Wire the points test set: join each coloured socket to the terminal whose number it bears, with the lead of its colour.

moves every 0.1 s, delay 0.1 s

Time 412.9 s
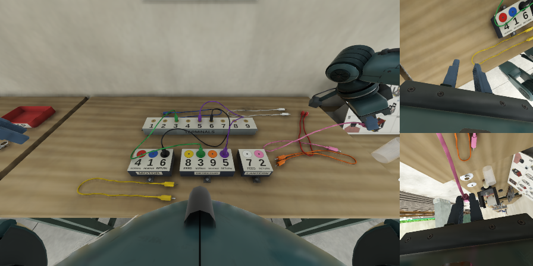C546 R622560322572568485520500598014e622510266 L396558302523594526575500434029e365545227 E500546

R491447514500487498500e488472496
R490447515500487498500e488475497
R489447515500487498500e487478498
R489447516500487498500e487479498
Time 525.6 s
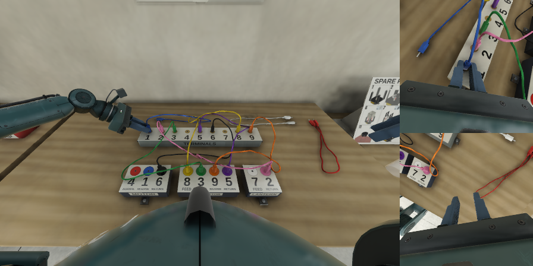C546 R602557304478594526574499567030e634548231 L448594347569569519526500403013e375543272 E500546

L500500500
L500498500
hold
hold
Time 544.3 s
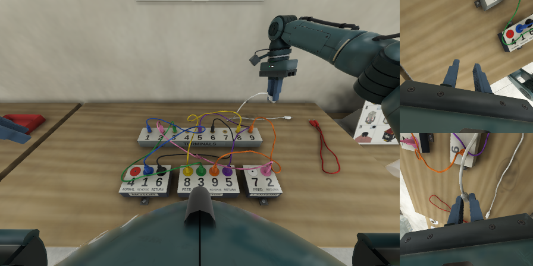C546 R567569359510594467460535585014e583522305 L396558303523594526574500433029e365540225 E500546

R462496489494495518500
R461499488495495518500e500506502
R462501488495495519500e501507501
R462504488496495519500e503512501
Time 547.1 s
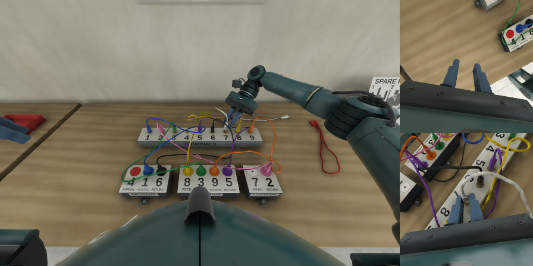C546 R525593346450570450429500571014e586547306 L396558303523594526574500433029e365540225 E500546

R500509500
R500509500
R500508500
hold
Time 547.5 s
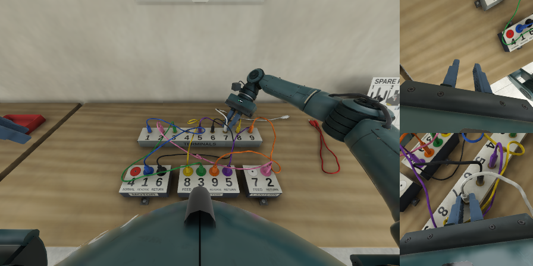C546 R526595346450570450429500570014e585549306 L396558303523594526574500433029e365540225 E500546

hold
R500508500
R500511500
R500514500 L500500501
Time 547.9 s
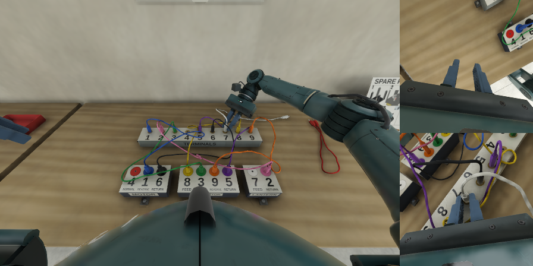C546 R526596346449570449429500570014e585549306 L396558303523594526574500433029e365541225 E500546

R500516500
R500514500
hold
hold
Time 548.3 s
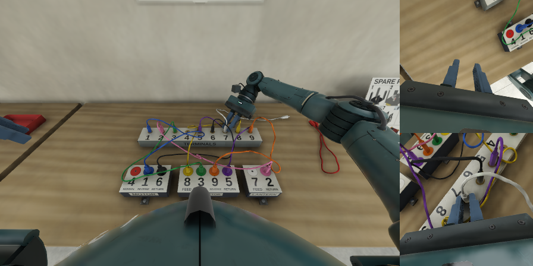C546 R526597346449569449429499570014e584550306 L396558303523594526574500433029e365541225 E500546

R500506500
R500500500
R500499500
hold
hold
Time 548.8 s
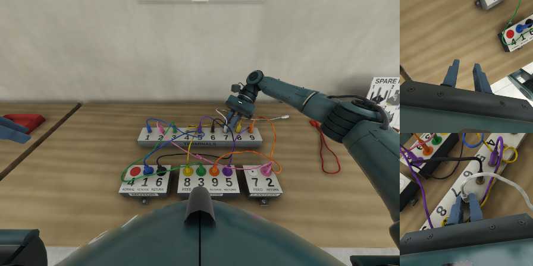C546 R525597346450570449429500571014e585550306 L396558303523594526574500433029e365540225 E500546

hold
R500499500500500500516
hold
R500499500
hold
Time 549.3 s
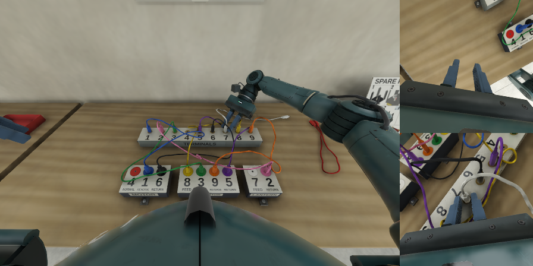C546 R526596346450570450429500571025e585549306 L396558303523594526574500433029e365540225 E500546

R500499500
R504491503
R509481508500500499500
R515474511501501493500e496478504
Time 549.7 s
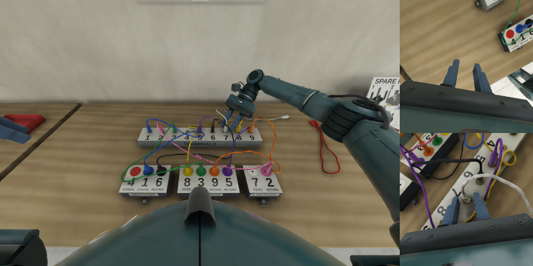C546 R527594347450570450429500571030e584548306 L396558303523594526574500433029e365540225 E500546

R518471513502502487500
R520471514503503483500
R521475513504503481500
R523478513504503481500
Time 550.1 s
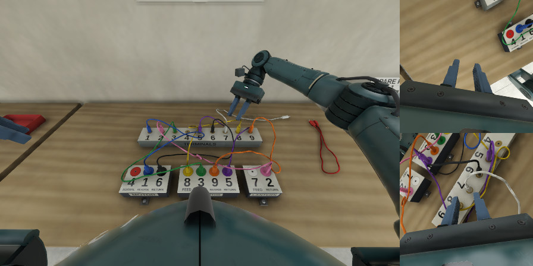C546 R534582353463580454433511573030e581536308 L396558303523594526574500433029e365540225 E500546

R525480513504503482500
R526482514505503482500
R527484514505504482500
R528486514506504482500
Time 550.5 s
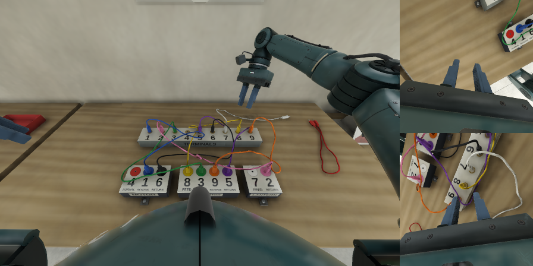C546 R545574358484591461441523577030e576528309 L396558303523594526574500433029e365540225 E500546

R529488514506504482500
R530490513507504482500e494485499
R531492513508504483500e498487499
R532495514508504483500e499491497
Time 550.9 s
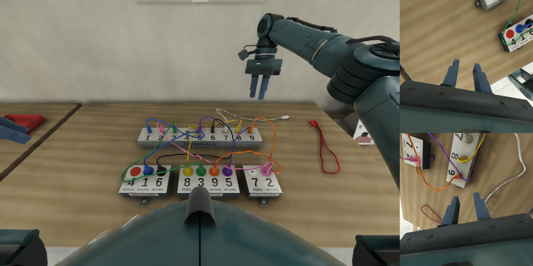C546 R557569364506595470453529583030e574522308 L396558303523594526574500433029e365541225 E500546

R532498514509505483500
R532501513509505483500
R532504513510504484500
R531508512510504485500
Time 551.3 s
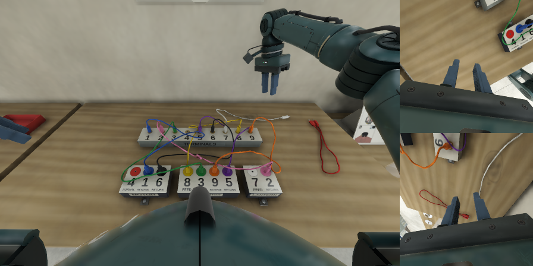C546 R569568369525595480464529589030e575521308 L396558303523594526574500433029e365540225 E500546

R531511512511504485500
R529515511511504485500
R527518510511504485500e510503497
R524523508512504485500e510503497
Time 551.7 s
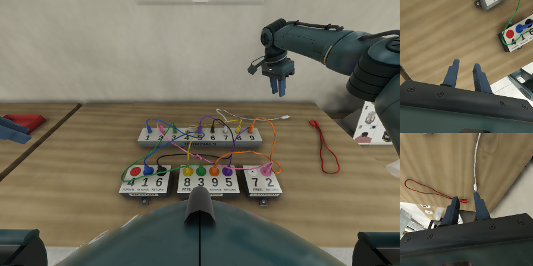C546 R583573375547588494476520595030e581522306 L396558303523594526574500433029e365541225 E500546

R520526507513503485500
R516529506513503486500
R512531504512503487500
R507528502509502491500
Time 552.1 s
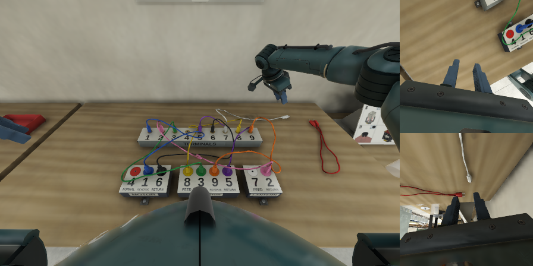C546 R591583377563578505482508598030e583524306 L396558303523594526574500433029e365540225 E500546

R503524501506501495500
R501513501
hold
hold
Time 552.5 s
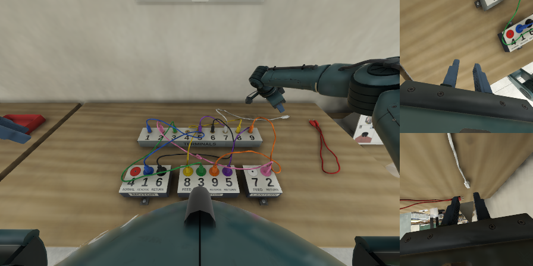C546 R593593378570571511485500599030e583529306 L396558303523594526574500433029e365540225 E500546

hold
R514510503500499500500
R529520505500498500500
R537526506499498500500e513522496
